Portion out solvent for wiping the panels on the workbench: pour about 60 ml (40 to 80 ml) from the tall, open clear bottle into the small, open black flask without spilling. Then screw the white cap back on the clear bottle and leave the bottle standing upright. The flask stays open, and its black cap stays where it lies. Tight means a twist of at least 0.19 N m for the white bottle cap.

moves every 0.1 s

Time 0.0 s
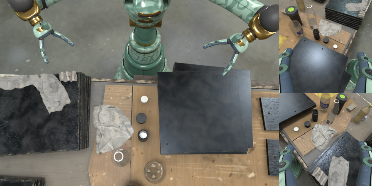C573 R437652333548563438435477427083t500451596i500549597e403671400 L555644322431563465457503590083t500550596i500451597e608664373

R500499501 L500499501
R504502497499502499500
R509507490498504498500
R516513481498507496500
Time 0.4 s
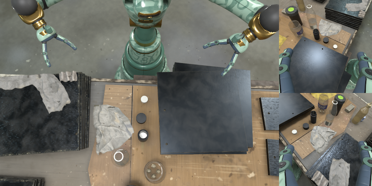C573 R439654329546561435432478430083t500450596i500549597e403671400 L554644322431563465457503590083t500550596i500451597e608664373

R522518473497510494500
R526522468495512493500
R528523465495514493500e504505480
R529524464495514492500e513517470
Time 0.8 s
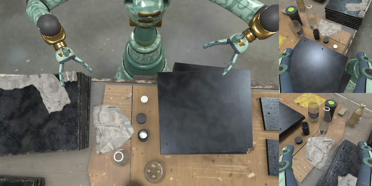C573 R450664314539551424418482446083t500450596i500549597e403672395 L554644322431563465457503590083t500550596i500451597e608663373

R530525464495513492500e524531465
R531525464495513493500e536540465
R531524463495514493500
R530524464495514492500
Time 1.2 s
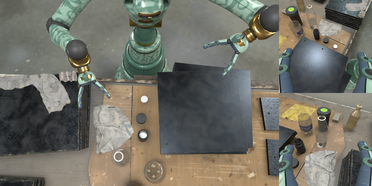C573 R464675297528541413407489465083t500450596i500549597e418687380 L555644322431563465457503590083t500550596i500451597e608663373

R529524464495514492500 L500500502
R528522466495513493500
R526521468496512494500
R520517475496510495500
